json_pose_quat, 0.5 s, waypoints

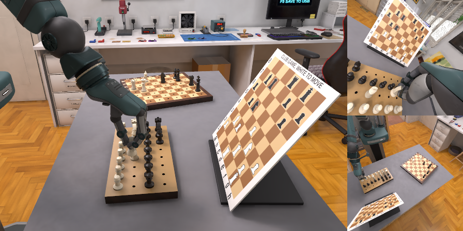R 579 -175 962, 0 0 -100, 94 -35 0, 1, tips 14 36 124, 24 54 126, 6 51 124. Camera 675 -660 1274, -1 89 -46, 100 1 0
{"arm": {"position": [0.579, -0.175, 0.962], "rotation": [0.001, 0.821, 0.572, 0.002], "gripper": 0.001, "thumb": [0.014, 0.036, 0.124], "index": [0.024, 0.054, 0.126], "middle": [0.006, 0.051, 0.124]}}

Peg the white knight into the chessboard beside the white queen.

{"arm": {"position": [0.583, -0.063, 0.993], "rotation": [0.001, 0.757, 0.653, -0.001], "gripper": 0.000, "thumb": [0.017, 0.050, 0.120], "index": [0.022, 0.044, 0.122], "middle": [0.006, 0.050, 0.123]}}
